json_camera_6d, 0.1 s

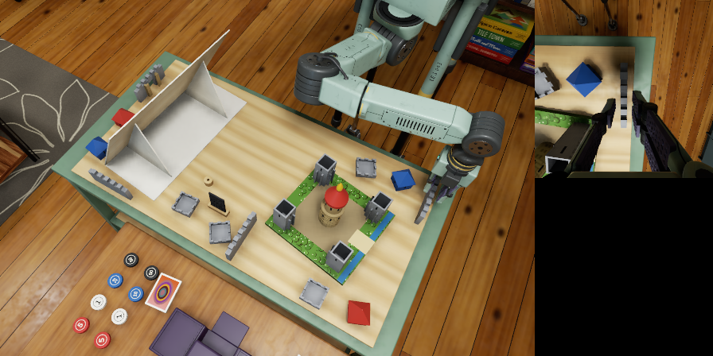R 425 31 992, 0 47 88, 87 44 -24, 26. Base. Camera 985, 0 -48 -88
{"arm": {"position": [0.425, 0.031, 0.992], "rotation": [0.496, -0.765, 0.412, 0.868, 0.437, -0.235], "gripper": 0.026}, "base": [0.000, 0.000, 0.000]}

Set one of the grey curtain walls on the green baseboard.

{"arm": {"position": [0.424, 0.034, 0.997], "rotation": [0.496, -0.764, 0.413, 0.868, 0.434, -0.240], "gripper": 0.026}, "base": [0.000, 0.000, 0.000]}
